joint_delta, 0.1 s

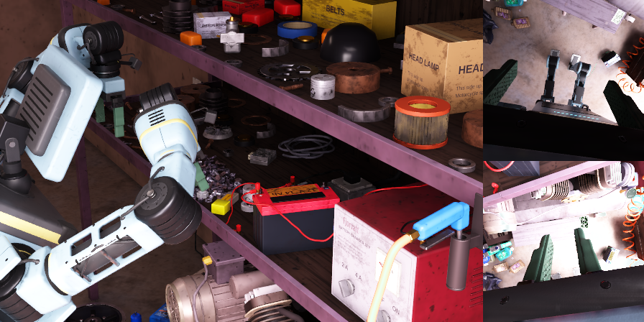R joints 161 32 -86 98 -79 103 -110, 524 -154 254, 37 -7 -92, -9 -100 4, 28. L joints 170 23 -83 83 -49 115 -108, 422 108 329, -1 -1 -100, 0 -100 1, 110. Torso joints 255. Camera -207 -1604 977, 46 80 -38, 86 -50 -1

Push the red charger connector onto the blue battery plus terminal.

R488472464490394438513500 L501500500498500501500500 T499
